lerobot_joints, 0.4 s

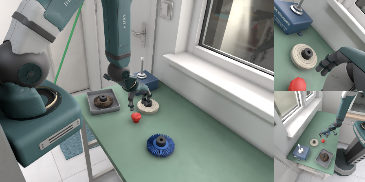R joints 10 37 142 -36 1, 448 -55 101, 0 1 -100, 98 -19 0, 53, tips 15 13 124, 21 80 126, 4 81 126. Torso joints 711. Camera -122 -455 625, 68 49 -55, 60 -80 3
{"j1.pos": 10.3, "j2.pos": 37.1, "j3.pos": 142.0, "j4.pos": -36.1, "j5.pos": 0.5, "grip.pos": 55, "thumb_x.pos": 14.6, "thumb_y.pos": 12.7, "thumb_z.pos": 124.5, "index_x.pos": 21.2, "index_y.pos": 80.4, "index_z.pos": 125.6, "middle_x.pos": 3.6, "middle_y.pos": 81.3, "middle_z.pos": 125.8, "t1.pos": 711.3}

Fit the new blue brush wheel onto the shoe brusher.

{"j1.pos": 25.2, "j2.pos": 37.9, "j3.pos": 143.0, "j4.pos": -38.0, "j5.pos": 0.2, "grip.pos": 55, "thumb_x.pos": 14.6, "thumb_y.pos": 12.8, "thumb_z.pos": 124.5, "index_x.pos": 21.2, "index_y.pos": 80.3, "index_z.pos": 125.6, "middle_x.pos": 3.7, "middle_y.pos": 81.5, "middle_z.pos": 125.6, "t1.pos": 711.3}
